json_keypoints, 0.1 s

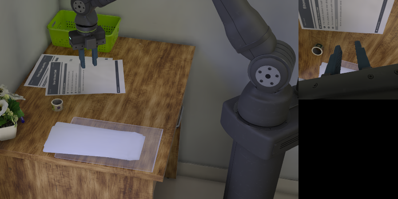R 359 -484 875, -1 1 -100, -99 16 1, 30. Camera 996 793 1778, -46 -66 -60, -83 55 3
{"arm": {"points": [359.5, -484.6, 995.5, 383.6, -487.9, 875.3, 334.2, -479.6, 875.6]}}

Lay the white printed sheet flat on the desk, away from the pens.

{"arm": {"points": [357.5, -498.5, 971.5, 380.3, -507.3, 851.3, 333.4, -489.8, 851.6]}}
